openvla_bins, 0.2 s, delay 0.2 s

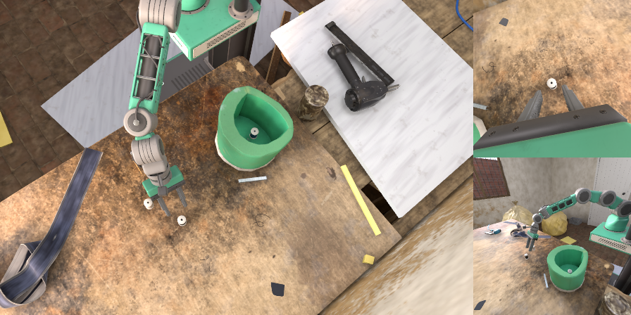R -193 156 1235, 17 68 72, -86 46 -23, 48. Camera 1323, 8 -33 -94

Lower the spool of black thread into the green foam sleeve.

133 142 140 128 128 128 111
